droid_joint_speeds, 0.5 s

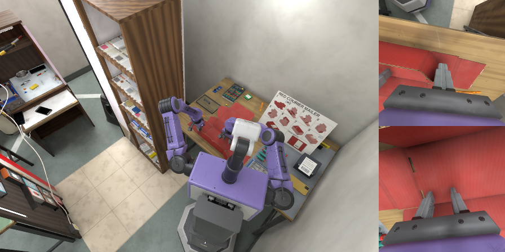R joints 109 -15 39 70 -27 -59 98, 495 69 155, 1 0 -100, 40 92 0, 41. L joints 135 30 8 107 -34 -29 3, 499 287 183, 15 -13 -98, 42 91 -6, 0. Torso joints 794. Base. Camera -334 40 1442, 54 21 -82, 37 -93 0

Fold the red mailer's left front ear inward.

[0.00, 0.00, 0.00, 0.00, 0.00, 0.00, 0.00, 0.56, -0.16, -0.07, 0.25, -0.07, 0.29, -0.29, 0.07, 0.99, 0.000, 0.000, 0.000, 0.000]
